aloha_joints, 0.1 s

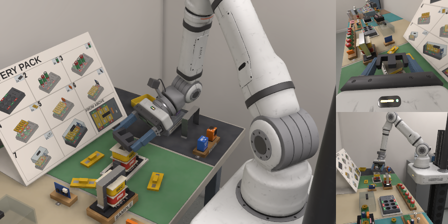R joints 27 41 128 77 67 11, 480 12 96, 28 86 -43, 95 -31 0, 80. Torso joints 555. Base. Camera -185 771 820, 48 -69 -54, -81 -58 2
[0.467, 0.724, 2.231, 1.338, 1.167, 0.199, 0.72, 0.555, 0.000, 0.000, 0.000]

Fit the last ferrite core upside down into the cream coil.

[0.479, 0.779, 2.236, 1.396, 1.226, 0.131, 0.63, 0.555, 0.000, 0.000, 0.001]
